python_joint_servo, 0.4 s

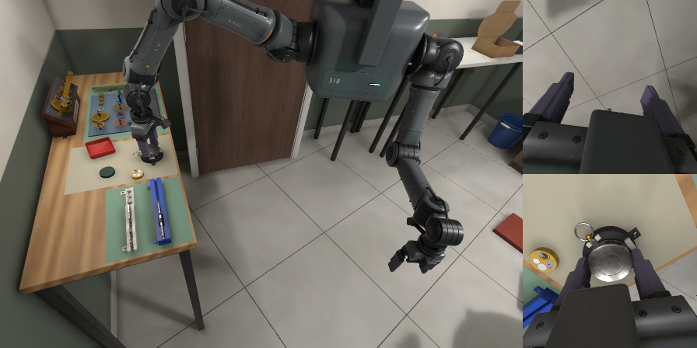R joints -45 135 -64 102 27 18 -144, 161 -687 891, 0 0 -100, -99 13 0, 58. L joints 14 -1 -5 87 2 -101 4, 510 206 769, 0 0 -100, 0 -100 0, 94. Torso joints 418. Camera 926 -332 1566, -70 5 -71, -1 100 9
right.servo_j([-0.790, 2.351, -1.119, 1.787, 0.463, 0.323, -2.505])
right.gripper.move(0.058)
left.servo_j([0.240, -0.016, -0.092, 1.526, 0.030, -1.767, 0.064])
left.gripper.move(0.094)
torso.move(0.418)

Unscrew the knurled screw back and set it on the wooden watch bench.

right.servo_j([-0.905, 2.394, -1.143, 1.777, 0.607, 0.301, -3.016])
right.gripper.move(0.048)
left.servo_j([0.240, -0.017, -0.092, 1.528, 0.030, -1.768, 0.064])
